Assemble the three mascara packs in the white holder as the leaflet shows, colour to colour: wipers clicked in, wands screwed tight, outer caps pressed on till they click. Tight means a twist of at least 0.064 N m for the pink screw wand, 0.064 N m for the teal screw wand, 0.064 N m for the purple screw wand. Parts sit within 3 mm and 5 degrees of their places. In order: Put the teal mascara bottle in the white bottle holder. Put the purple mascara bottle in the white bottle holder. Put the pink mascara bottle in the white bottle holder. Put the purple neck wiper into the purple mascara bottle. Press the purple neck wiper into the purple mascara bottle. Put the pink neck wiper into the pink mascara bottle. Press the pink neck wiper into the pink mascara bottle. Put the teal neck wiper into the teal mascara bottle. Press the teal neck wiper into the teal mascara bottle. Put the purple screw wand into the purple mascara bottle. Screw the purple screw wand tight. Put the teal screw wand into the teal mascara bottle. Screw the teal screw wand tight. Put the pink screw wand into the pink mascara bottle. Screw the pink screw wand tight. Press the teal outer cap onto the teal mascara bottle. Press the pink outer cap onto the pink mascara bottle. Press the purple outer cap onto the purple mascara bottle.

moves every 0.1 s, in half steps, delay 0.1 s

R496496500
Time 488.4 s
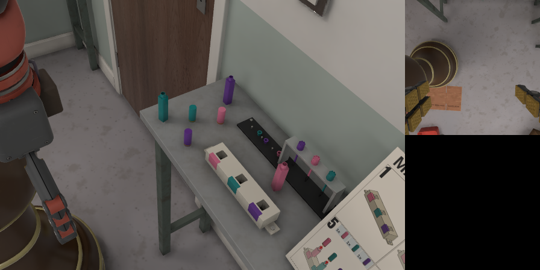C549 R460604316499600500559501419132e391484375

B504496500
B512489500
B519481500
B520480500
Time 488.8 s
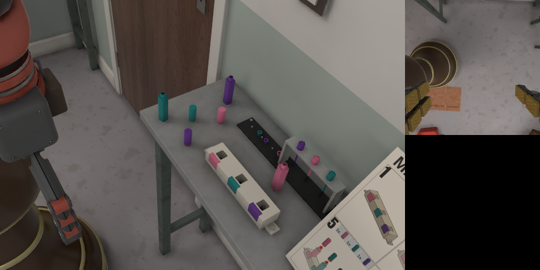C549 R463603315500600500559500419132e394484374

B513487500
hold
hold
hold
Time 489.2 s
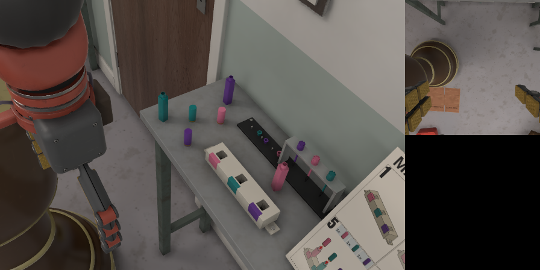C549 R471604314499600500559501419132e401483374

hold
hold
hold
hold
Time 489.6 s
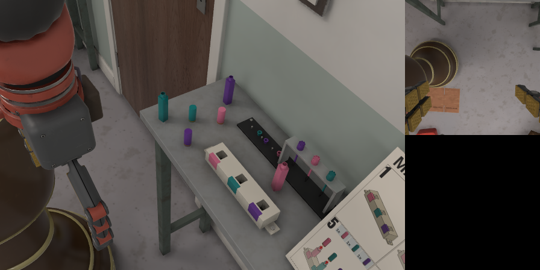C549 R470604314499600500559501419132e402484373

hold
R494496502
hold
R500500506500500500460
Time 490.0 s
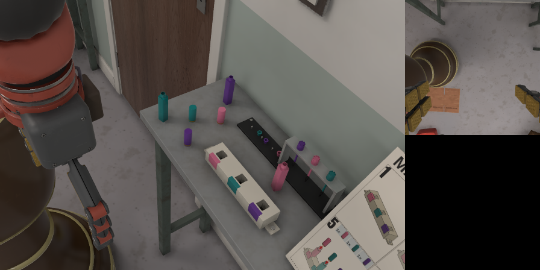C549 R470604314499600500559501419132e401483374

R502506526500498500460
R506516552500498500460
R509526580500496500500
R513534598500494498460
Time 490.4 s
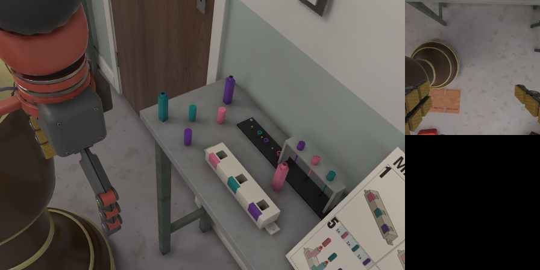C549 R471607322499600500559501419128e401483375

R515538606500494498460
R513538608502494498460
R513538608502494500460
R515538606502494500460
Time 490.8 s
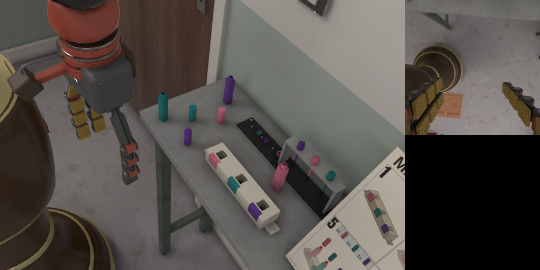C549 R475615344499600499563500422095e400483380

R515538608504494498460
R515538608504494498463
R513538608502494498500
R515538608502494498500
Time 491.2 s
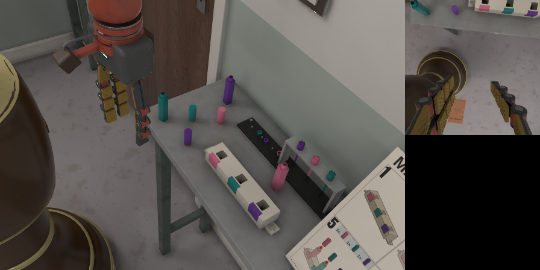C549 R479624366499600499566500425058e403485384

R517538608504494498500
R515538608504494498500
R515538608504494498500
R517538608502494498500
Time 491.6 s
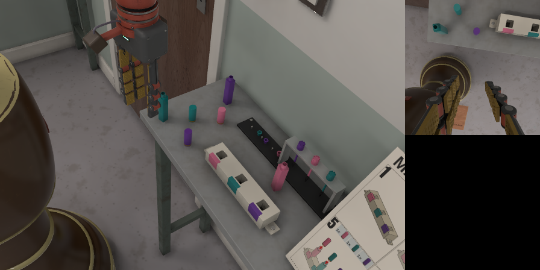C549 R483632388500600499569499428044e410487389

R515538608502494500500
R515540608504494500500
R515540602504494498500
R513542586
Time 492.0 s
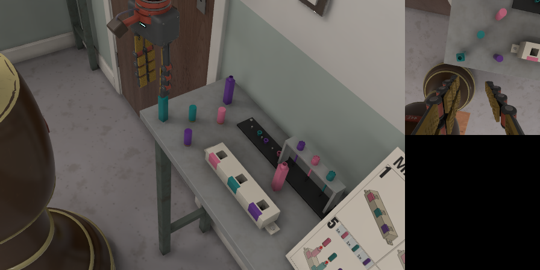C549 R486641411499600499572500431044e420491397

R508544556
R504540526504498500500
R500522506
hold
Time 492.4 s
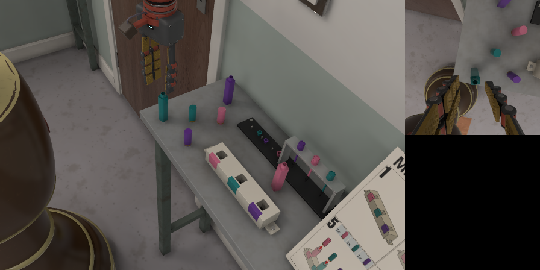C549 R488650421499600499573500432044e428496404

hold
hold
R498498500
hold
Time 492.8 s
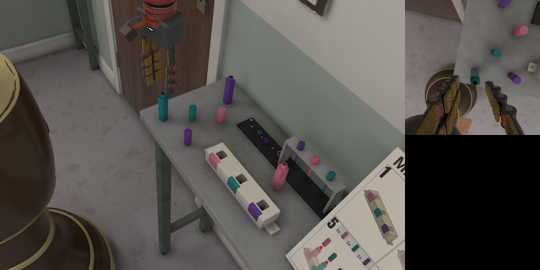C549 R488650421500600500573500432044e429497404

hold
R498496498
hold
hold
R498496500
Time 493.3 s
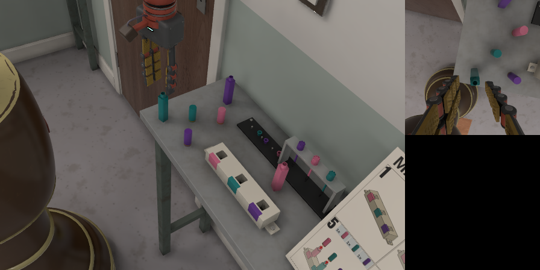C549 R488650421500600500573500432044e429497404

hold
R500508498500498498500
R504522494500496498487
R504536494500496500500
R502542496
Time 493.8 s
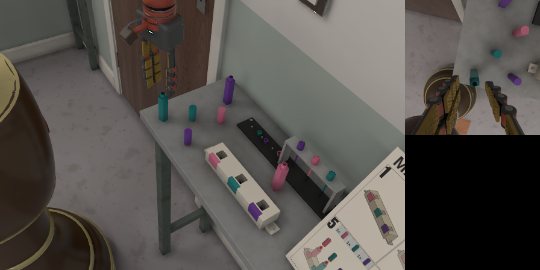C549 R488653421500600500574500433044e430498404

R498542498
R498536500
R496524500
hold
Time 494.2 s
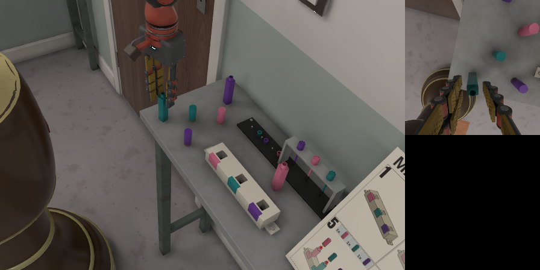C549 R489662420500600500575500434031e437503406

hold
R498496498500500500483
hold
hold
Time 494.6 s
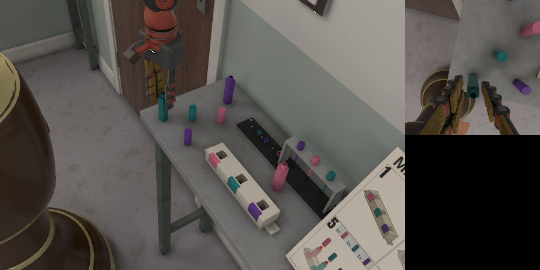C549 R489663420500600500575500434031e438504406

hold
hold
R498496500
hold
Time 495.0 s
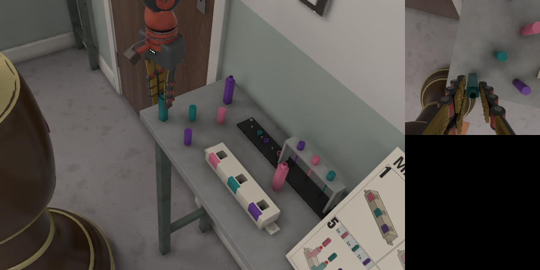C549 R489663420500600500575500434019e438504406

hold
hold
R498498500500500498495
hold
hold
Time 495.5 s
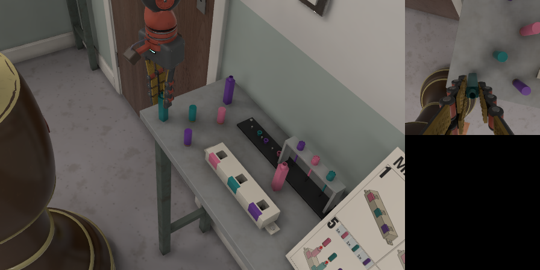C549 R489663420500600500575500434018e438504406

hold
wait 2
R498476498500502500500
R502452496500504500500
R516432482500508500500
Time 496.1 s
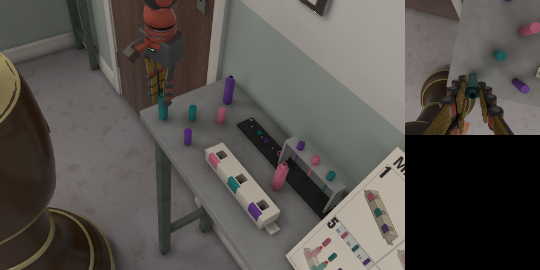C549 R489661420501600500574499433018e437503406

R530428462500510502500
R550438442500512502500
R565454428500512500500
R573476421498512500500
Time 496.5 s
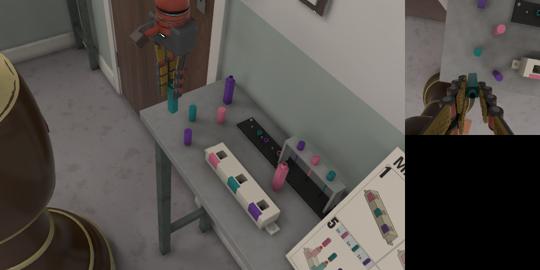C549 R497647412500600501569500428018e431497400

R573488417498512500500
R573496417498512500500
R573496417498512498500
R571498417498512498500
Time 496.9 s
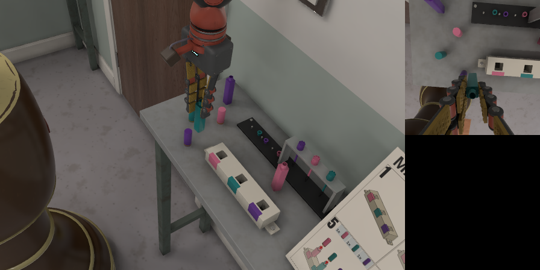C549 R512645395499600501563501422018e439500393

R571496419498510498500
R571496419498510498500
R567498425498510498500
R550510444498508498500
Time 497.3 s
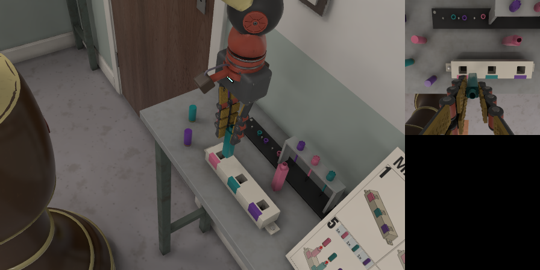C549 R528645378499600501556501417018e448506385

R528520466498506498500
R508518486
hold
hold
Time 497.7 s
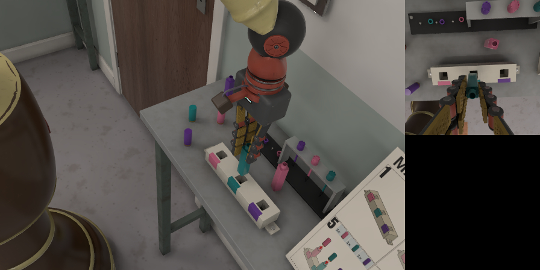C549 R534649371500600500553500415018e454511381

hold
hold
hold
R500504500
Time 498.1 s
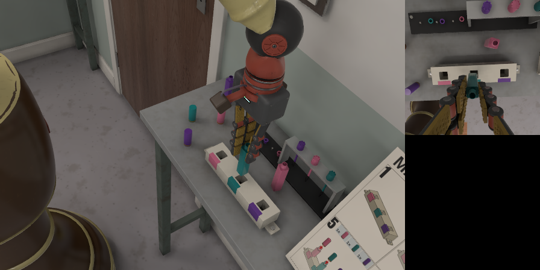C549 R533649371500600500553500415018e454511381

R498512498
R498518496
R498518496
R498514498
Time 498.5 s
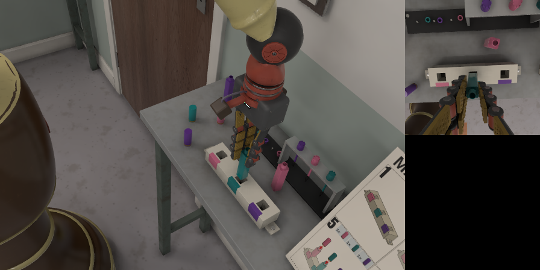C549 R534652371500600500553500415018e456512381

R498512500
R498518502
R496526502
R498530500
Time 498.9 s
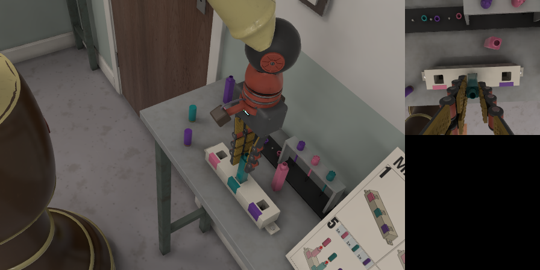C549 R534656371500600500553500415018e458515380

R498528500
R498516500
hold
hold
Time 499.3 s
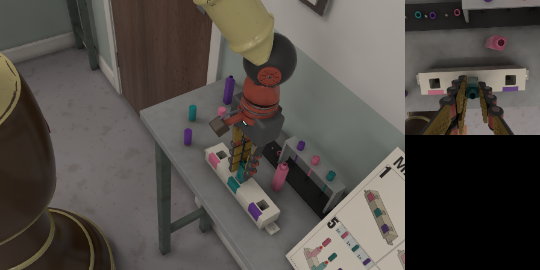C549 R534662370500600500553500415018e460518380

hold
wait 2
R496496502
hold
hold
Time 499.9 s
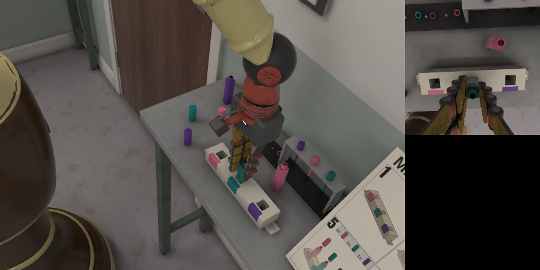C549 R534662370500600500553500415018e460518380

hold
R496496500500500500515
R496496500500500500513
hold
hold
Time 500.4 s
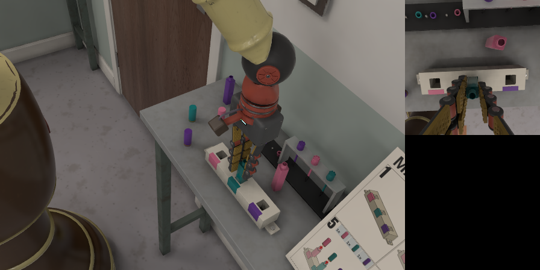C549 R534662371500600500553499415018e460518380

hold
hold
hold
hold
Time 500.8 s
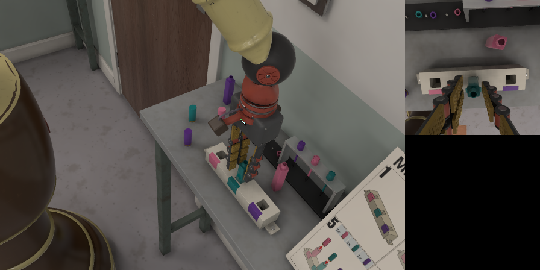C549 R534662371500600500553500415031e460518380

hold
hold
hold
R498472500
R498448504500500500513
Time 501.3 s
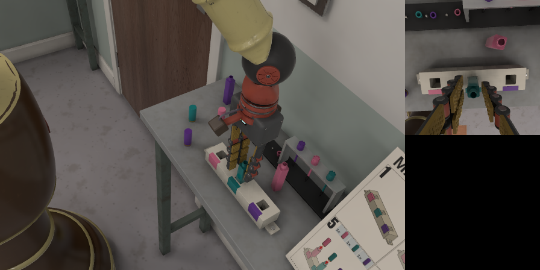C549 R533661371500600500553500415031e460518380

R498432524
R494438550
R493456582500498500500
R493478604
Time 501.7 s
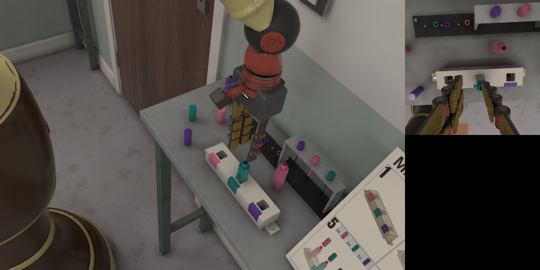C549 R533649377501600500553499416035e455511383

R491488616
R491490616
R491490614
R489490614502498500500
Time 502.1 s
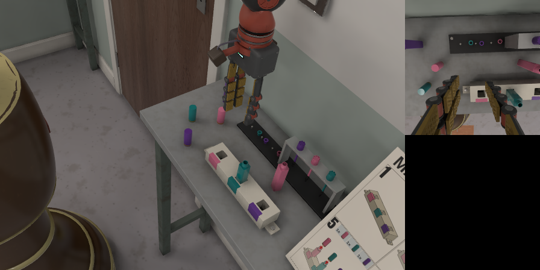C549 R532647401500600499554499416044e453509394

R489488616
R491488616
R493492614
R493498604
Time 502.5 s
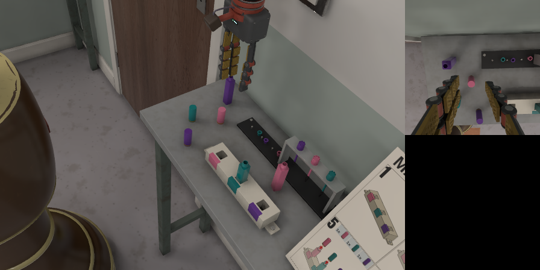C549 R531645425500600499555499416044e452509406

R493514572
R496528538
R496524512
hold
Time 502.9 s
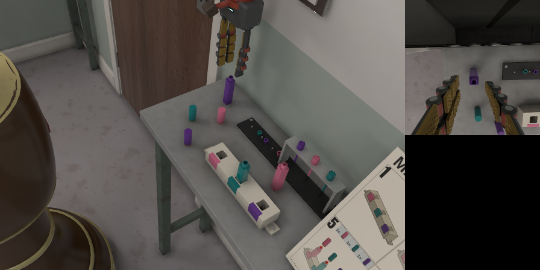C549 R530650439500600499555499416044e453513414

hold
R496496498502498500500
hold
hold
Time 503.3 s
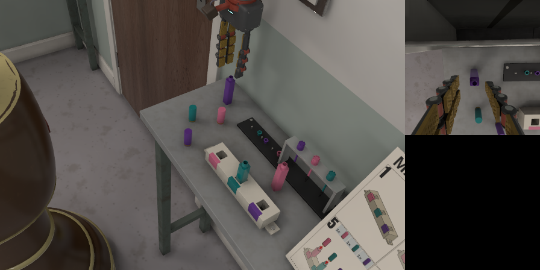C549 R530650439500600500556500417044e453513414

R500512496500502500500
R500528492500502500487
R498542492
R500542498
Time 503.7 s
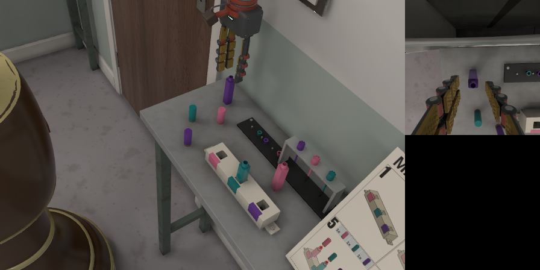C549 R530654438500600500555500416044e455515414

R498540500
R496534500
R496518500
hold
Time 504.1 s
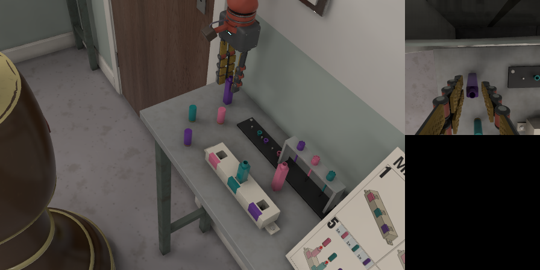C549 R531663438500600500555500416031e459520415

hold
R498496500500500500482
hold
hold
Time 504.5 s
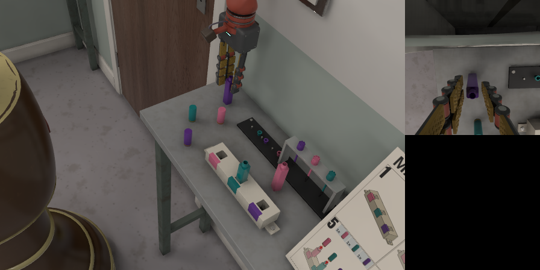C549 R531663438500600500555500416031e459520415

hold
hold
hold
hold
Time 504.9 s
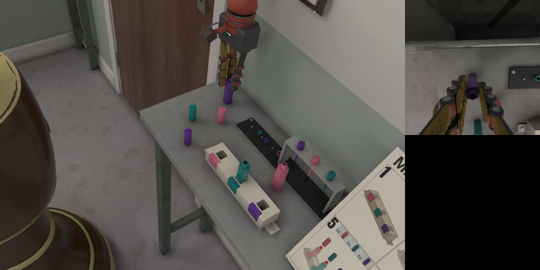C549 R531663438500600500555500416019e459520415

hold
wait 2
R496474500
R498450496
R502426476
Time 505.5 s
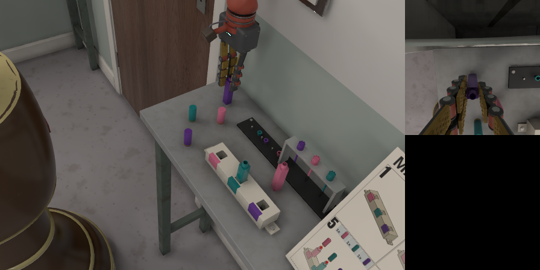C549 R531662438500600500555500416018e458519415

R506420450
R511428424
R515446406
R517462396
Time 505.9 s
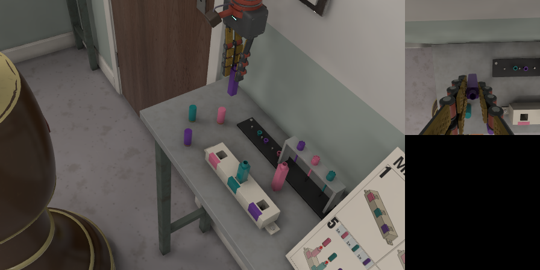C549 R532647429500600501555500416018e453511408

R517468392498502500500
R517470390
R517468392
R515468392
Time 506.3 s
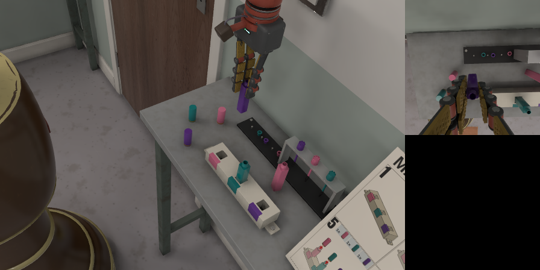C549 R536640406500600501554501416018e452508397

R515470392
R515474392
R515480392
R515492392
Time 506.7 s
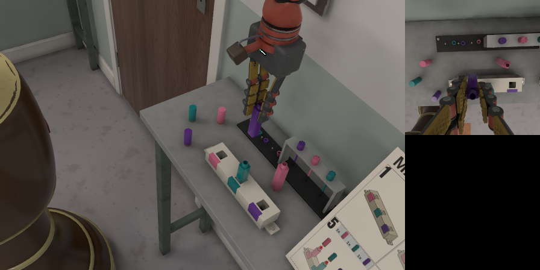C549 R539635384500600501554501416018e452507387

R515510394
R513538406
R511560424
R504564452
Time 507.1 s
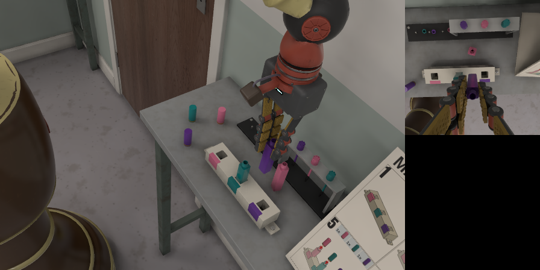C549 R543637362500600501554501416018e456512377

R502550476
R496526494
R496506500
hold
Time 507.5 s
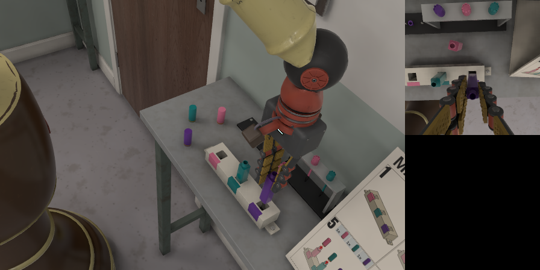C549 R544649355500600500554501416018e461518373

hold
R498504500
R498512500
R498518500
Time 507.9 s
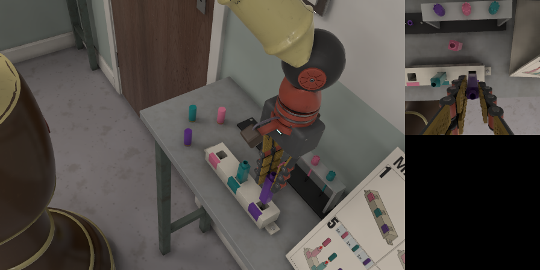C549 R544649355500600500554500416018e461518373

R498516500
R496514500
R496512500
R496518500
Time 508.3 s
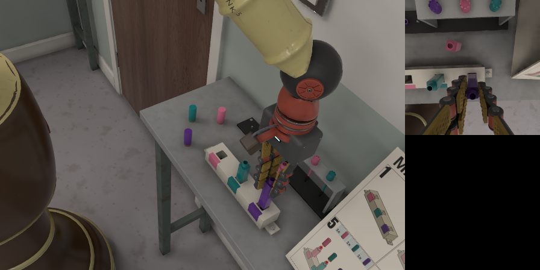C549 R544653354500600500554500416018e462520372

R496526502
R498534500
R498530500
R498516500
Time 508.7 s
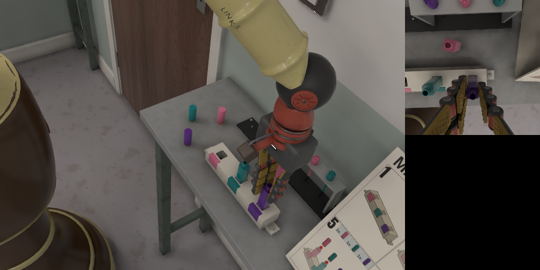C549 R544659355500600500554500416018e465523372

hold
hold
hold
hold
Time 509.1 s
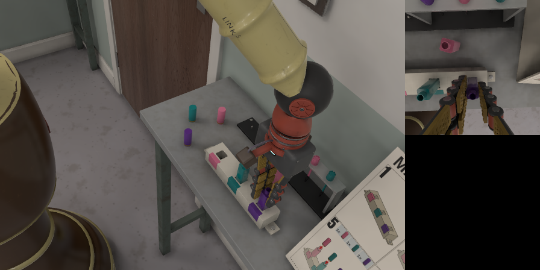C549 R544662354500600500554500416018e465525372

R498496500500500500514
R498496500500500500513
hold
hold
hold
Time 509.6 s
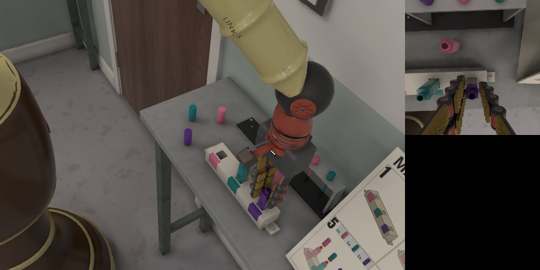C549 R544662354500600500554500416027e466525372

hold
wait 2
R496480502500506500500
R496460502500510500500
R500436504498516500500
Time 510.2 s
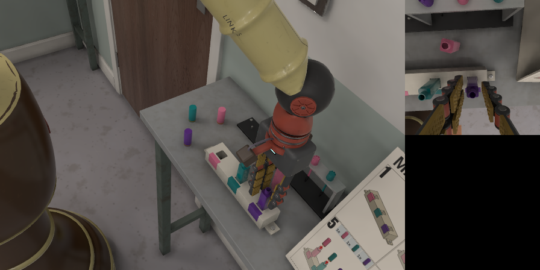C549 R544660355500600500552500414031e465524372

R504428512500522500513
R522442538500526500500
R536464562500528500500
R541484574500526502500
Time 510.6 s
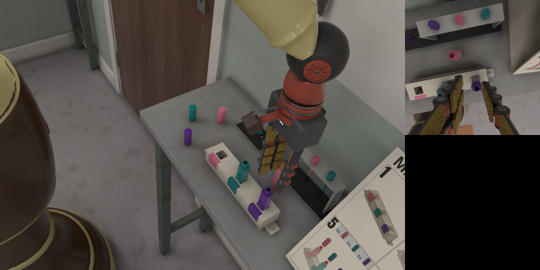C549 R547647360500600500537500407032e462518375

R537494568500524500500
R524510544
R508520518502506498500
R498516502
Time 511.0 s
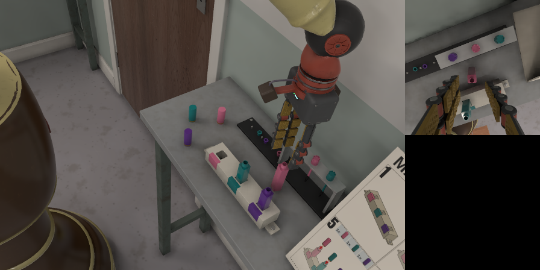C549 R555648371500600499524499403044e466522381

R498504500
hold
hold
hold
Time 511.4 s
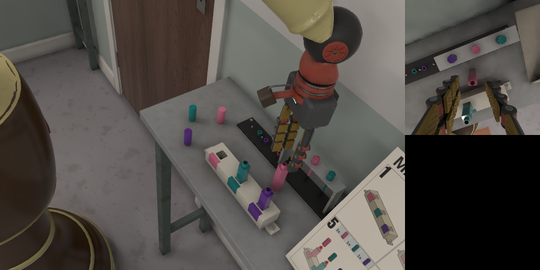C549 R555650371500600500524500403044e467523381

hold
R496510498500494500500
R496526498500490500487
R496540500
